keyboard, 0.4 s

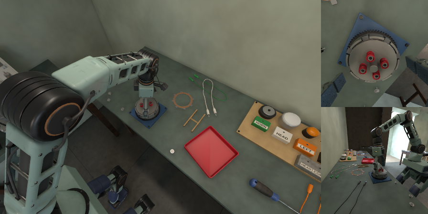R -137 618 408, -21 98 -2, 8 0 -100, 138. Base. Camera 689, -7 84 53, 100 9 0

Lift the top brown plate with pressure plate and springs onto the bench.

> f14
